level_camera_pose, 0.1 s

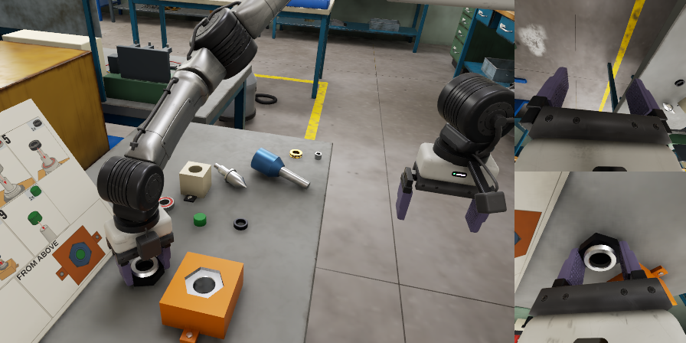R -174 498 470, 0 100 0, 80 0 60, 56. L 292 350 458, 0 100 0, -97 0 23, 94. Camera 1319, 2 53 85, 100 -4 0
R456624368500600500580500560056 L573588365500600500403500523094

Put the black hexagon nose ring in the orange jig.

R456624368500600500580500560046
